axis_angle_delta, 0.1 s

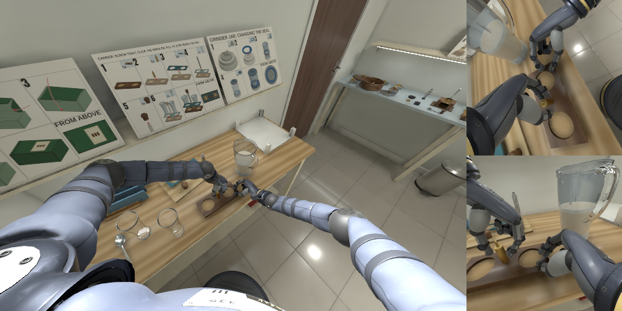R 543 86 34, -7 73 -68, 93 29 23, 14, tips 17 33 124, 23 61 126, 6 62 125, -10 40 66, -21 39 60. L 491 170 61, -29 18 -94, -79 50 34, 27, tips 15 -26 124, 24 -67 125, 6 -68 125, -10 -40 66, -21 -39 60. Base. Head 11 48. Camera 123 15 779, 66 13 -74, 20 -98 0

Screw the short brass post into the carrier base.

right position: -0.3 -0.1 -1.4; rotation: -0.89 0.43 0.15 1.2; gripper: 2.5; thumb: -1.3 -1.0 0.0; index: 0.0 0.0 0.0; middle: 0.0 0.2 0.2; ring: 0.0 0.0 0.0; little: 0.0 0.0 0.0
left position: 0.3 0.0 -0.2; rotation: 0.00 0.00 1.00 26.5; thumb: 0.0 0.0 0.0; index: 0.0 0.0 0.0; middle: 0.0 0.0 0.0; ring: 0.0 0.0 0.0; little: 0.0 0.0 0.0
base: 0.0 0.0 0.0
